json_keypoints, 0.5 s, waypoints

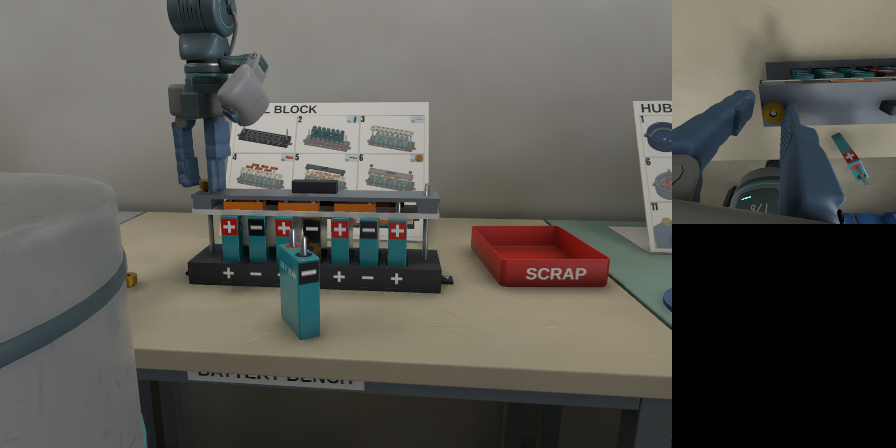R 475 -180 950, 0 0 -100, -53 -85 0, 37. Base. Camera -311 -275 1079, 96 -11 -25, -12 -99 -1
{"arm": {"points": [475.9, -180.2, 1070.1, 490.6, -156.0, 950.0, 460.3, -204.1, 950.1]}, "base": [0.0, 0.0, 0.000]}

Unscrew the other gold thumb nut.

{"arm": {"points": [467.8, -175.7, 1070.6, 494.2, -165.4, 950.6, 441.1, -185.7, 950.6]}, "base": [0.1, -0.2, 0.000]}
